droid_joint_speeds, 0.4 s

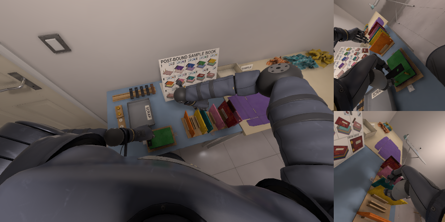R joints 83 5 -124 91 65 -100 155, 474 -100 141, 0 -18 -98, 47 -87 16, 16, tips 15 31 124, 23 62 125, 6 62 125, -10 40 66, -21 39 59. L joints -8 65 -57 138 2 -39 16, 236 152 106, 17 5 -98, -46 89 -4, 10, tips 15 -29 124, 15 -64 126, 7 -44 67, -10 -41 60, -21 -40 54. Torso joints 845. Base. Head 13 63. Camera 112 15 736, 44 11 -89, 23 -97 0

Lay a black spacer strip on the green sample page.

[-0.22, 0.03, 0.07, -0.14, -0.20, 0.00, -0.06, 0.82, 0.000, 0.000, 0.000, 0.000, 0.000, 0.000, 0.000, 0.000, 0.000, 0.000, 0.000, 0.000, 0.000, 0.000, 0.000, -0.49, -0.04, 0.33, -0.35, -0.61, 0.76, 0.41, 1.00, 0.000, 0.000, 0.000, 0.000, 0.005, -0.001, 0.000, 0.000, 0.000, 0.000, -0.003, -0.004, -0.001, -0.003, -0.003, 0.000, 0.000, 0.000, 0.000, 0.00, 0.00]
